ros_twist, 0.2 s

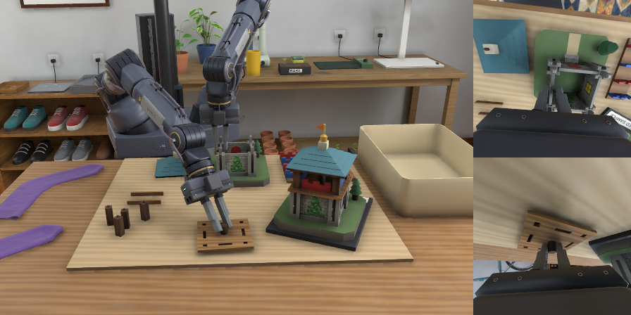R 794 -79 42, 63 15 -77, -23 97 0, 17. L 476 33 109, 0 0 -100, 34 94 0, 16. Base. Camera 1653 -374 588, -86 33 -38, 37 93 -2

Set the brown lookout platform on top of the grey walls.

right_twist: {linear: {x: -0.002, y: 0.001, z: 0.126}, angular: {x: 0.00, y: 0.00, z: 0.00}}
right_gripper: {position: 0.001}
left_twist: {linear: {x: 0.022, y: 0.080, z: 0.167}, angular: {x: 0.00, y: 0.00, z: 0.80}}
left_gripper: {position: 0.016}
cmd_vel: {linear: {x: 0.000, y: 0.000}, angular: {z: 0.00}}
